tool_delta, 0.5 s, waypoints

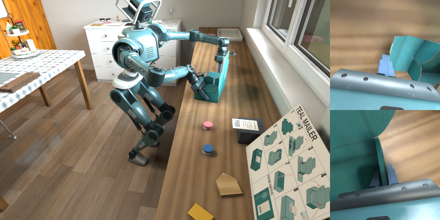R 241 663 1120, 59 74 -31, -41 -5 -91, 16. L 387 637 1453, -7 99 -15, -39 -16 -91, 0. Base. Camera 694, -2 56 83, 100 4 0

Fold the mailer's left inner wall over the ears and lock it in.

R492499511499503500500 L501525512464500500500 B500500500
